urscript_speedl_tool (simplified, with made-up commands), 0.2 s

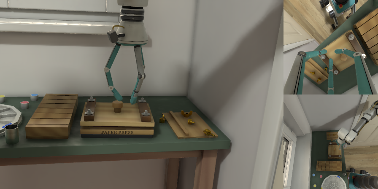R -21 266 814, 0 100 0, -48 0 88, 33, tips 0 -23 200, 20 11 200, -20 12 200. Base. Camera 380, 2 30 95, 100 -5 0

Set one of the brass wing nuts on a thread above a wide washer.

speedl(in_tool([-0.235, -0.104, 0.001, -0.01, 0.02, 0.20]), a=5)
rq_move(207)
set_thumb([0.000, 0.000, 0.000])
set_index([0.000, 0.000, 0.000])
set_middle([0.000, 0.000, 0.000])
set_base([0.000, 0.000, 0.00])
